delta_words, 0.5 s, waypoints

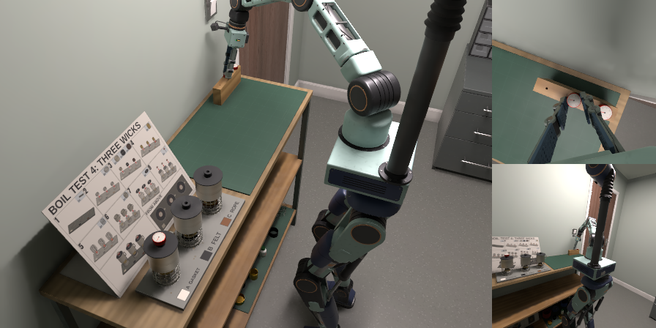R -69 899 1551, -20 98 -6, -23 1 97, 30. Base. Camera 1004, 0 67 74, 100 0 0

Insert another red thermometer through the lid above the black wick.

R left 1 up 84 near 10 tipaway 0 close 6 B500500500
